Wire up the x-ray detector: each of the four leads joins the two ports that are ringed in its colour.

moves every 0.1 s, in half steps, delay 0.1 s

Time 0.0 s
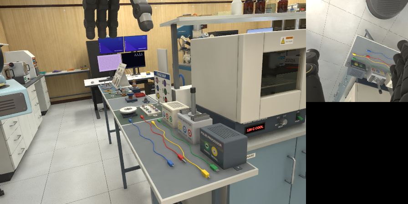C515 R482488368500600500438500579152t500408676i530590678m500590678r470590678e381373398

hold
Ri500503499r500503499
Ri500513494r500513494
Ri500520490r500520490
Ri500527483r500527483
Ri500521485r500521485
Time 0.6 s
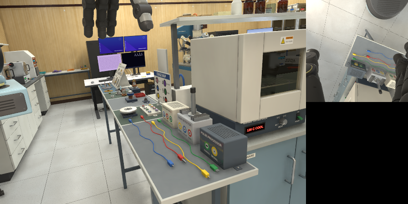C515 R482488368500600500438500579152t500408676i530606671m500590678r470606671e381373398

Ri500514489r500514489
Ri500507494r500507494
hold
hold
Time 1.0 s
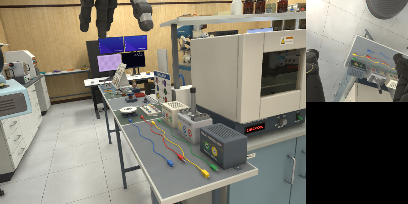C515 R482488368500600500438500579152t500407676i530624657m500590678r470624657e381373398

R502508504t500504500m500497500
R504518512t500507500m500493500
R508538523500508500500t500510500m500490500
R515556535501518497500t500510499m500490499
R516568542501526497500t500510499m500490499
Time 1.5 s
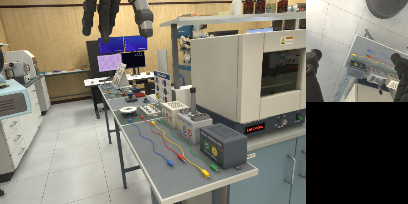C515 R483492370500600500440500580145t500414676i530624657m500583679r470624657e383374398

R517570543501528497500t500508500m500490500
R517572543501530497500t500506500m500490500
R517570545503530496500t500506500m500489500
R517570543503530496500t500507500m500489500
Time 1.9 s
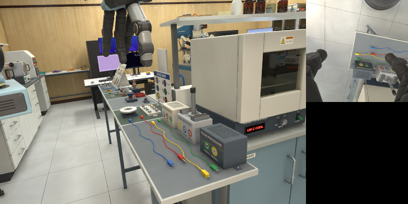C515 R487507379502600500457501590122t500425676i530624657m500570678r470625657e390375396

R517570543503528496500t500508500m500489500
R515572544500528496500t500508499m500489500
R517572543500530496500t500508500m500489500
R517570543500530496500t500509500m500489500
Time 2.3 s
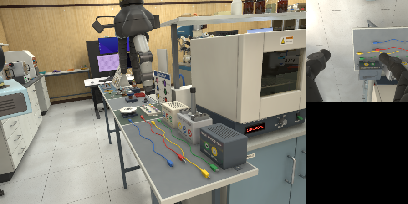C515 R491522388504600500478501598100t500433676i530624657m500556678r470625657e401378396

R517570543501528497500t500509500m500488500
R517570543501528497500t500509500m500488500
R517570543500530496500t500509500m500488500
R515570544500530496500t500509500m500489500
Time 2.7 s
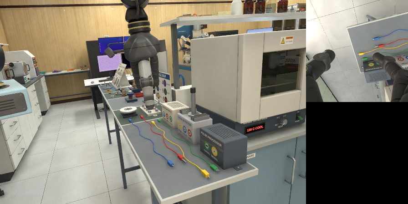C515 R494537397506600499500501600076t500442676i530625657m500542678r470625657e413383398

R515572544500528496500t500510500m500489500
R517572545500528496500t500511500m500489500
R517570543498528496500t500511500m500495500
R517570543498530496500t500512500m500495500
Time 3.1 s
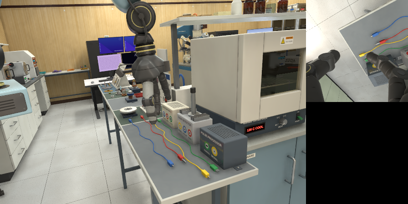C515 R498552407508600498521501598052t500453676i530625657m500529678r470625657e426389405

R517570543498530496500t500512500
R517570543498528496500t500512500m500498500
R517570545498528496500t500502499m500498499
R517570545498528496500t500510497i500496503m500483494r500496503
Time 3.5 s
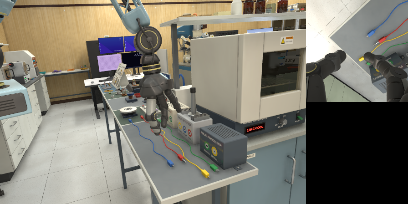C515 R502567416509599494542501591034t500467676i530624657m500524678r470625657e439398417

R517572543498530496500t500502500i500501500m500500501r500501500
R515574540498530496500t500504501m500504502r500501499
R513576536497528495500t500501500i500502499m500503501r500502499
R511572528498526496500t500502500m500504500
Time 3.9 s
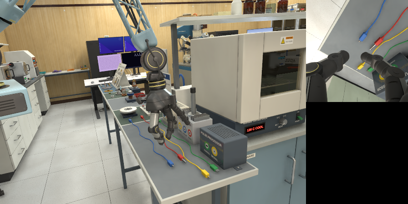C515 R505583425509599491561502579026t500471676i530624657m500520678r470624657e449410432

R507566517498524496500
R504552507499518498500m500503501
R499534503499512498500
R499516503499506498500
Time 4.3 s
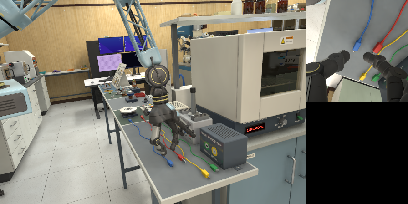C515 R507597429508599488574502567027t500473675i530625657m500524678r470625657e456422442

R498506501
hold
hold
R499500498
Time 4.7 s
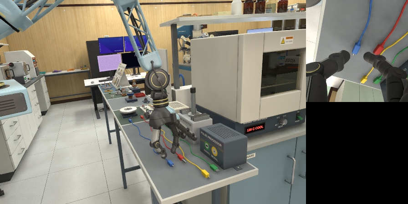C515 R507599429509599488576501565027t500473675i530625657m500524678r470625657e457424444

R500506500
R501516502500502500500
R502526504
R500530504502502499500
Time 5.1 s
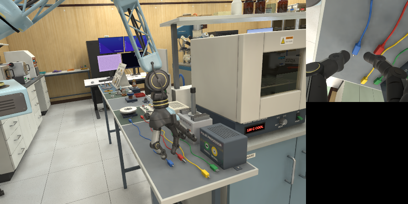C515 R507600429509599488576501565027t500473675i530625657m500524678r470625657e458426444

R499528503
R500524500
R500518500
R500512500t500501500m500498500
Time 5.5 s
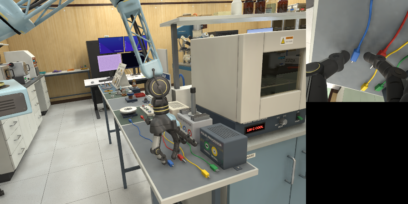C515 R507606430509599488577501564027t500473675i530625657m500524678r470625657e461430444

R502506499t500504500m500495500
R500504500m500495500
Rt500504500m500495500
R497506499t500504500m500495500
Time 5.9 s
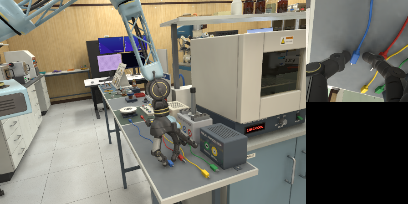C515 R507608430509599488577500564021t500476675i530625657m500521678r470625657e462431444

Rm500495500
Rt500504500m500496500
Rm500496500
Rt500505498m500492497
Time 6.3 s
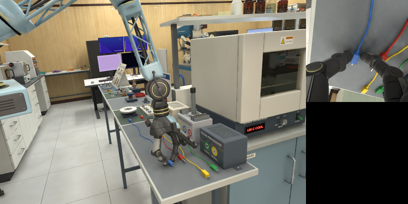C515 R507608430509599488577501564015t500478676i530625657m500516678r470625657e462431444

Rt500517493i500496503m500474487r500496503
Rt500527487i500493506m500460476r500493506
R503504501t500530485i500493506m500458473r500493506
Ri500492506r500492506
